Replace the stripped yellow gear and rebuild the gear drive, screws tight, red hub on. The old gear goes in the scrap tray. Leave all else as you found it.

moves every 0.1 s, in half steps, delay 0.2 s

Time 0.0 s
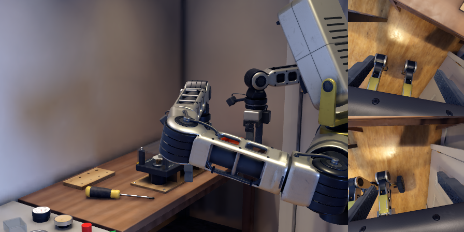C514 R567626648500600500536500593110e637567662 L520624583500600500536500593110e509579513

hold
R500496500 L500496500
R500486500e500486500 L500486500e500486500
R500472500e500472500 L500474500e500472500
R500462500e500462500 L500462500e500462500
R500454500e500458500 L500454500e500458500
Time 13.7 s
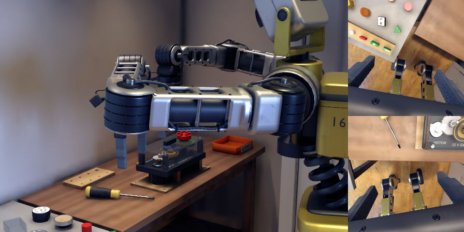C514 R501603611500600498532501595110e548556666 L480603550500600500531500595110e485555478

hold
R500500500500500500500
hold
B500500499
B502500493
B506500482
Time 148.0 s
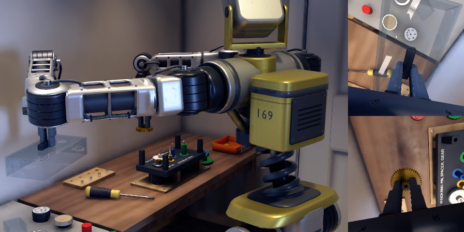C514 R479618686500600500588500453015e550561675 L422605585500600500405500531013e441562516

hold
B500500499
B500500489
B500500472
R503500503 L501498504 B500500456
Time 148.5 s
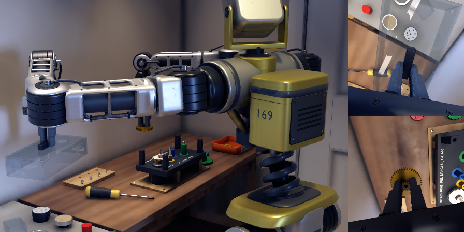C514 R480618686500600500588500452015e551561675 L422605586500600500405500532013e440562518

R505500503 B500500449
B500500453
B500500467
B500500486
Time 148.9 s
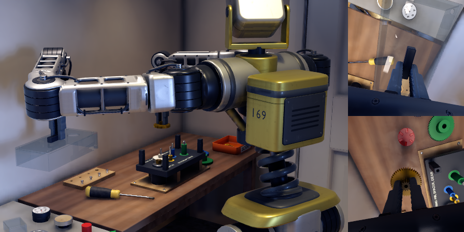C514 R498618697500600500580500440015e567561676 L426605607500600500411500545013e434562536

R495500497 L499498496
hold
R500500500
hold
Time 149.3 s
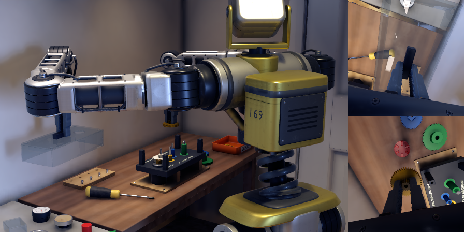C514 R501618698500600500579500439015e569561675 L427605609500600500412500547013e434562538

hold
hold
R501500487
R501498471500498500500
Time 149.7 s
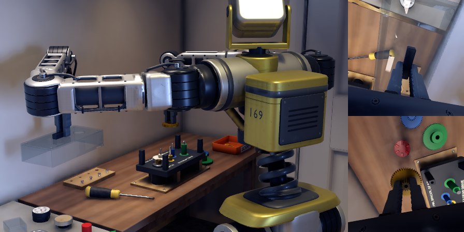C514 R501618698500600500579500439015e569561675 L427605609500600500412500547013e434562538

R502496444500496500500
R502496421500496500500
R502496406500496500500
R502494398500494500500
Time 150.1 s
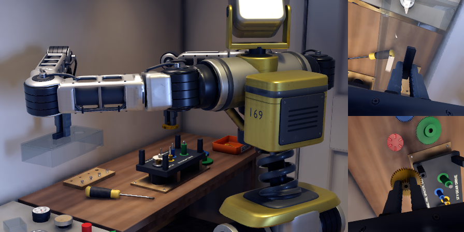C514 R501618687500600500580500440015e573561677 L427605609500600500412500547013e434562538

R503494394498494501500
R501496396498494499500
R502506406499494498500
R502514421500496500500
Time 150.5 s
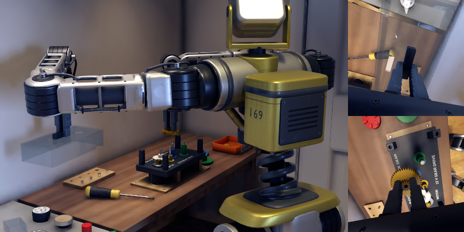C514 R501617664500600500583500444015e572561677 L427605609500600500412500547013e434562538

R502522452
R499526482
R499518496
hold
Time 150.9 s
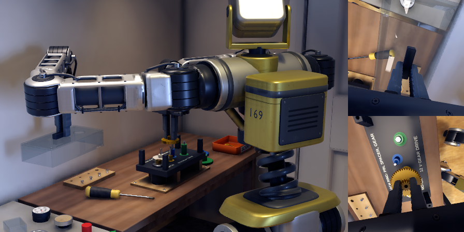C514 R501621652500600500584500445015e570563675 L427605609500600500412500547013e434562538

R501500502500498500500
hold
hold
hold
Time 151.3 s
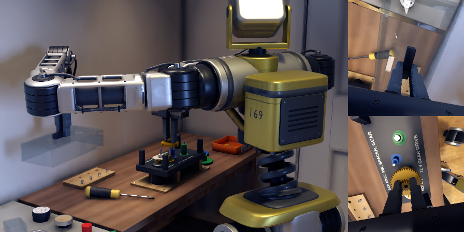C514 R501622652500600500584500446015e570564675 L427605609500600500412500547013e434562538

R502504499
R502508499
R500512500
R500512500
R499512498
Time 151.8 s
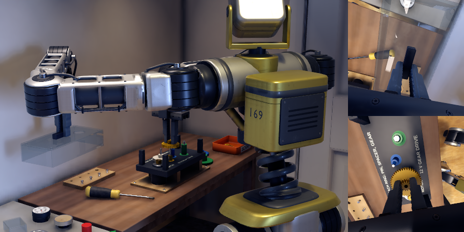C514 R501624653500600500584500446015e570564675 L427605609500600500412500547013e434562538

R500510500
R500510500
R500510500
R500512500
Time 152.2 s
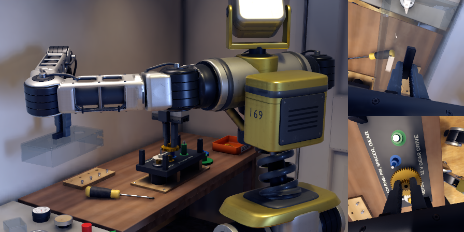C514 R501626652500600500584500446015e570566675 L427605609500600500412500547013e434562538

R500512500
R500510500
R500510500
R502512499
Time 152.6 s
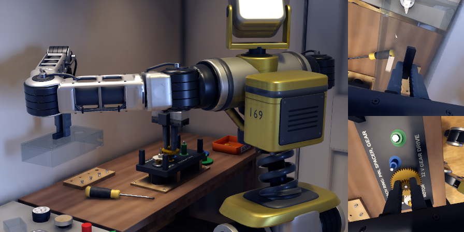C514 R501629653500600500584500446015e569567675 L427605609500600500412500547013e434562538

R502510499
R500506500
hold
hold
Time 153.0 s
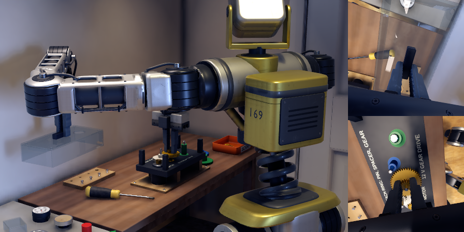C514 R501631652500600500584500446015e569568675 L427605609500600500412500547013e434562538

R500502500500500500519
hold
R500500500
hold
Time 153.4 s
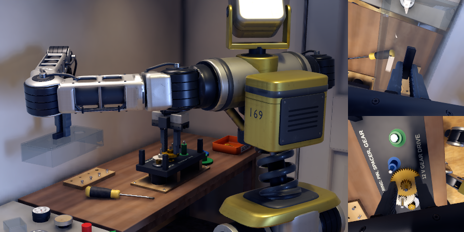C514 R501631652500600500584500446034e569568675 L427605609500600500412500547013e434562538

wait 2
R500484500
R503466505
R515458533
R528462565
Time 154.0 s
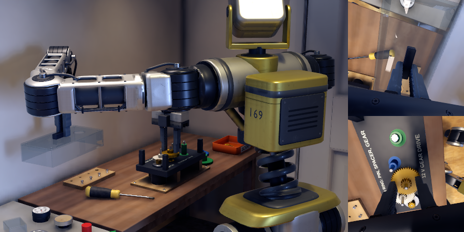C514 R501627653500600500584500446034e570566675 L427605609500600500412500547013e434562538

R537476592
R542492603
R545500608
R545504608
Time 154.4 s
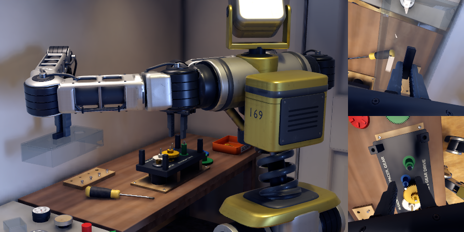C514 R509622671500600500584500446034e581563680 L427605609500600500412500547013e434562538

R545516606
R544528604
R543540600
R540548597
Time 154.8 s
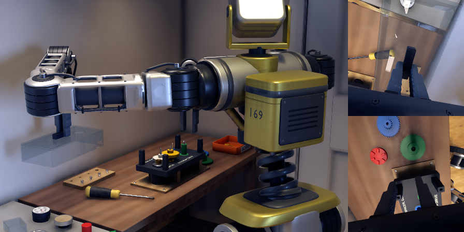C514 R519625695500600500584500446034e590565682 L427605609500600500412500547013e434562538

R536556588
R532560572
R518552543
R504540515
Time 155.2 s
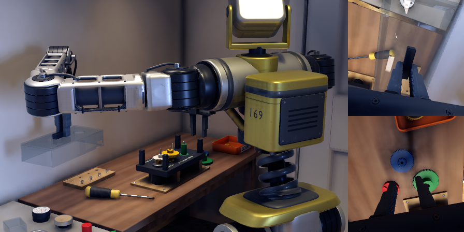C514 R528637714500600499584500446034e591570681 L427605609500600500412500547013e434562538

R498522501
hold
hold
hold
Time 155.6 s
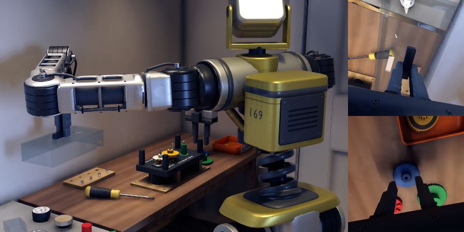C514 R528642716500600500584500446034e590573681 L427605609500600500412500547013e434562538

R500516500
R501530498
R501538498
R500534500
R500520500
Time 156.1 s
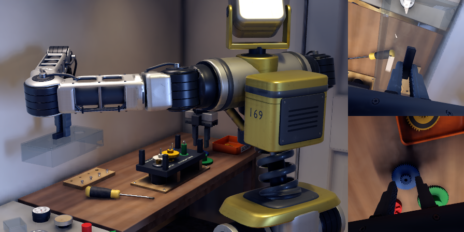C514 R528647715500600500584500446034e589575680 L427605609500600500412500547013e434562538

R500506500
R500500500
R500500500500500500466
hold
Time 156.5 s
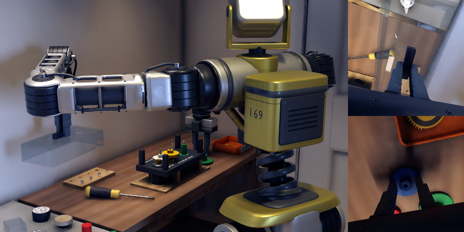C514 R528650715500600500584500446034e588577679 L427605609500600500412500547013e434562538

hold
hold
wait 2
R500484500
R499466496
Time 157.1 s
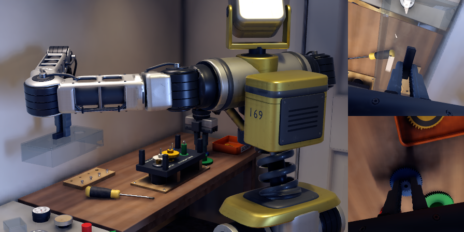C514 R528650716500600500584500446017e588577679 L427605609500600500412500547013e434562538

R493442483
R485424467
R475418447
R466422428
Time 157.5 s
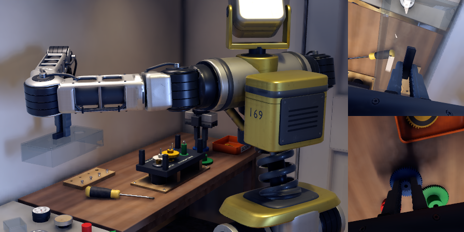C514 R527641713500600500584500446017e591571681 L427605609500600500412500547013e434562538

R463428423
R462434419
R460452411
R456468404e465480493 Le499500498
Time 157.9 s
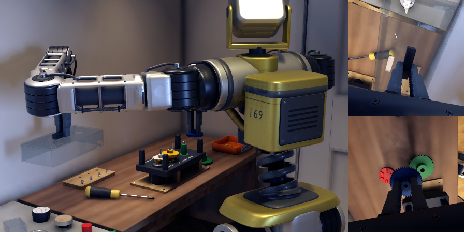C514 R520624698500600501584500446017e590564682 L427605609500600500412500547013e434562538

R453482401e458484490
R453490401
R456498406
R461506417
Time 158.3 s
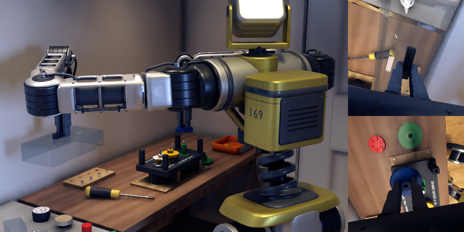C514 R510618676500600500584500446017e580561680 L427605609500600500412500547013e434562538

R476518448
R491526482
R499520498
hold
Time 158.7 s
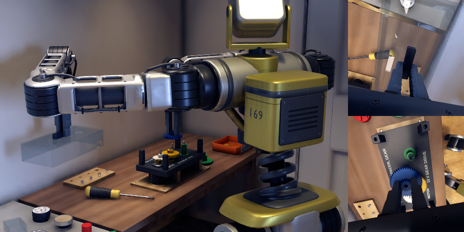C514 R503620662500600500584500446017e573562677 L427605609500600500412500547013e434562538

hold
hold
R500500500
R500504500
R500510500
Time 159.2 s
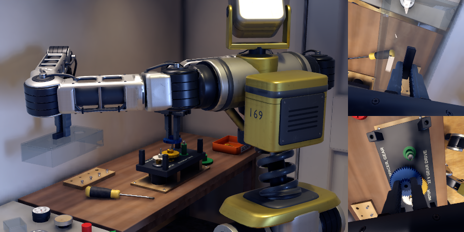C514 R503622662500600500584500446017e573563677 L427605609500600500412500547013e434562538

R500512500
R500510500
R500510500
R500512500
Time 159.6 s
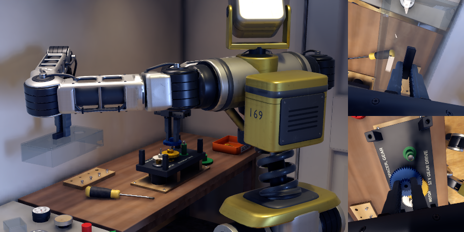C514 R503624662500600500584500446017e573564677 L427605609500600500412500547013e434562538

R500512500
R502510499
R502510499
R500512500
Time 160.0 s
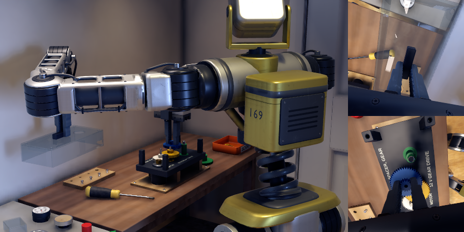C514 R503627662500600500584500446017e573565677 L427605609500600500412500547013e434562538

R500508500
hold
hold
R500502500500500500516
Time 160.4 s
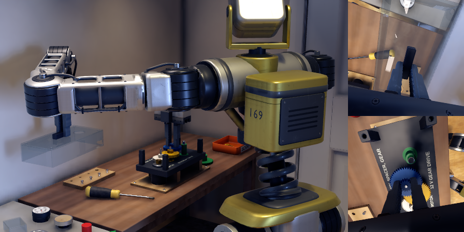C514 R503628662500600500584500446018e573566677 L427605609500600500412500547013e434562538

hold
hold
hold
hold
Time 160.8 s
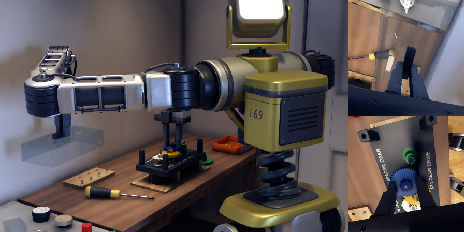C514 R503629662500600500584500446034e573566677 L427605609500600500412500547013e434562538

hold
R501484502
R506468509
R528466534
R549476561500500500512
R565486580
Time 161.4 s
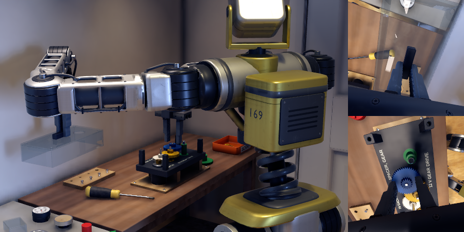C514 R505623665500600500584500446034e576564678 L427605609500600500412500547013e434562538

R569498587
R569518587
R565536580
R553560567
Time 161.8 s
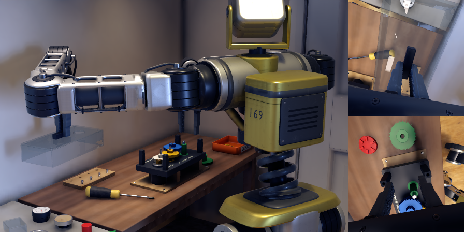C514 R520623683500600500584500446046e592563682 L427605609500600500412500547013e434562538

R538574548
R521564525
R508544508
R500520500
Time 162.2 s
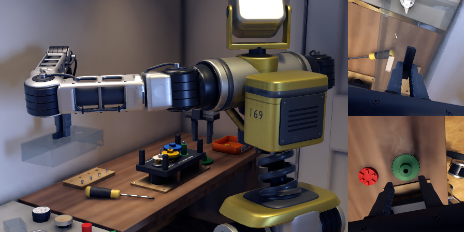C514 R529637694500600500584500446046e599570682 L427605609500600500412500547013e434562538

R498506499
R500500500
hold
R500500500
R500508500
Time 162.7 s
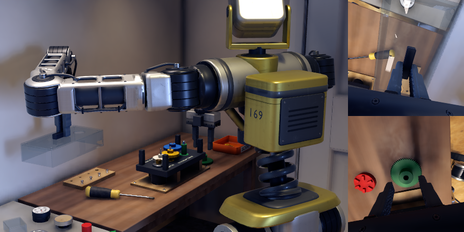C514 R529640694500600500584500446046e599571682 L427605609500600500412500547013e434562538

R500520500
R500532500
R500540500
R500536500
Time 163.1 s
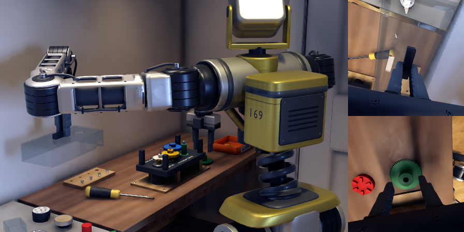C514 R529644694500600500584500446046e598573681 L427605609500600500412500547013e434562538

R500524500
R499512498
hold
hold
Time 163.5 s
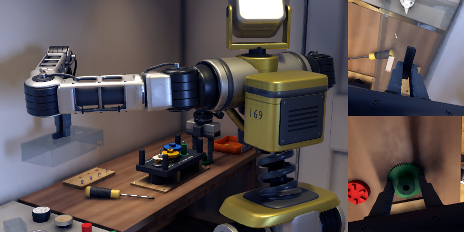C514 R529650694500600500584500446046e597576681 L427605609500600500412500547013e434562538

R500500500500500500460
R500500500500500500460
R500500500500500500460
R500498500500500500490
R500498500500500500490
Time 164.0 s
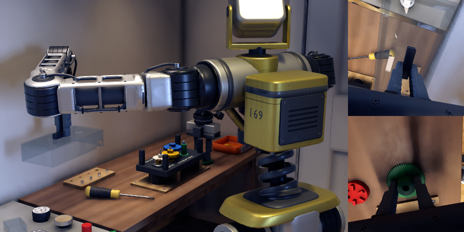C514 R529650694500600500584500446029e597576681 L427605609500600500412500547013e434562538

R500500500500500500490
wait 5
R500486500
R500468500
R500442500
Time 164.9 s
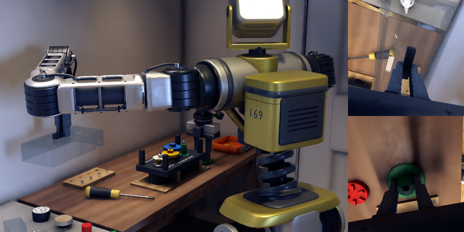C514 R529649694500600500584500446029e597575681 L427605609500600500412500547013e434562538

R500422500
R497406497
R492402486
R478414464e484458502
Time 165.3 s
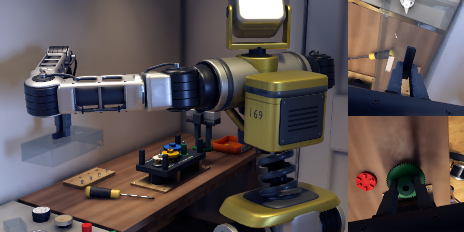C514 R529633694500600500584500446029e599568682 L427605609500600500412500547013e434562538

R464434443e469464500
R453460425
R449482416
R450496420
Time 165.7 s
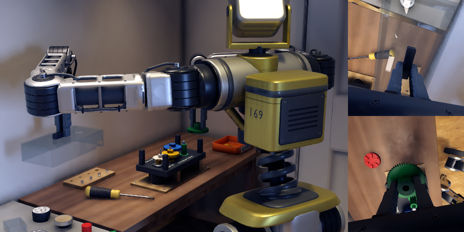C514 R521618682500600500584500446029e594561682 L427605609500600500412500547013e434562538

R457508431
R473518460
R490524486
R499518498
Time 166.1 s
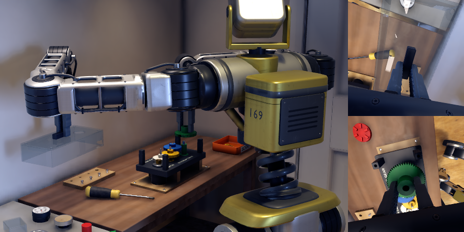C514 R512619668501600500584500446029e583561680 L427605609500600500412500547013e434562538

hold
hold
hold
hold
R500504500
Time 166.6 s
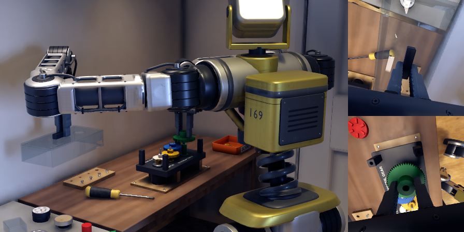C514 R512621668500600500584500446029e583563680 L427605609500600500412500547013e434562538

R500508500
R500512500
R500510500
R500510500
R500510500
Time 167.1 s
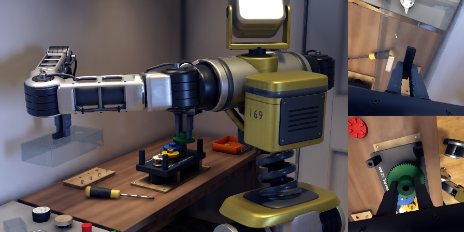C514 R512623668500600500584500446029e583564680 L427605609500600500412500547013e434562538

R500510500
hold
hold
R502500499500500500517
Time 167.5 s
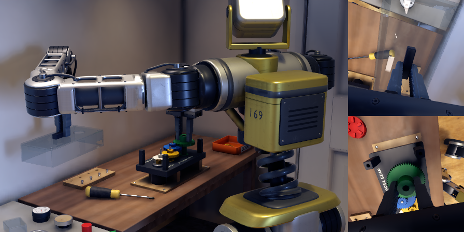C514 R512625668500600500584500446029e583565680 L427605609500600500412500547013e434562538

hold
hold
hold
R501484502 L513498509
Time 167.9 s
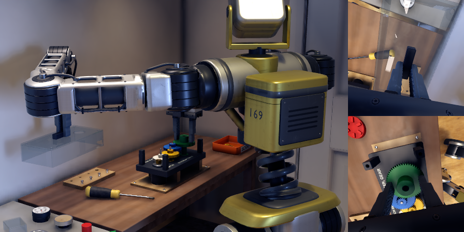C514 R512625668500600500584500446046e583565680 L427605609500600500412500547013e434562538

R502468508500504500500 L530498519
R511460526500520500500 L555498535500502500500
R520462551500538500470 L575498550500504500500
R531472579500560500500 L590498559
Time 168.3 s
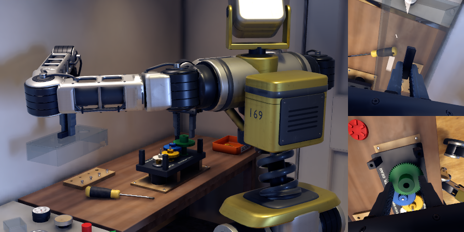C514 R513620670500600500581500441046e585562681 L433605614500600500412500547013e433562543

R541482599500574500500 L595498562500504500500
R545486608500580500500 L595498562e505496581
R546486610500582500500e534488503 L595498562500502500500
R545486608500582500500 L595498562500504500500
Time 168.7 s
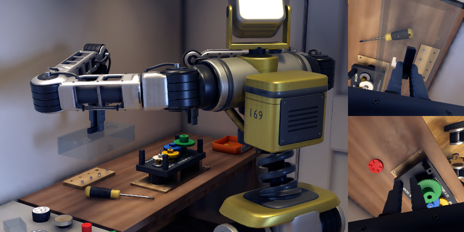C514 R522615691500600500540500408016e593560682 L454605627500600500413500550013e433563559

R545484608502582499500 L595498562
R545486608502582499500 L595500562
R543486607502580499500 L596498564502504499500
R540488595502572499500 L595498562
